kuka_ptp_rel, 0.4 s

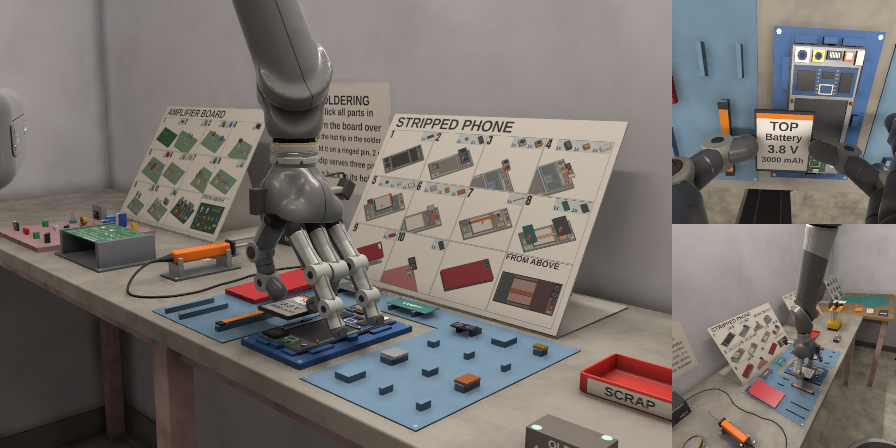R joints -36 42 -15 122 25 23 57, 464 163 40, 0 0 -100, 38 -93 0, 49, tips 0 -38 161, 30 109 168, 0 35 162, -30 109 168. Torso joints 830. Base. Camera 204 -671 308, 35 92 -19, 94 -35 0

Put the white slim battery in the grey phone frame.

PTP_REL {A1 5.63, A2 2.05, A3 0.97, A4 -1.96, A5 -0.25, A6 -0.41, A7 -4.13}
GRIP(33.6)
SET_index({index_x 0.0, index_y 1.3, index_z 0.0})
SET_middle({middle_x 0.0, middle_y 1.4, middle_z -0.8})
SET_ring({ring_x 0.0, ring_y 1.4, ring_z -0.3})
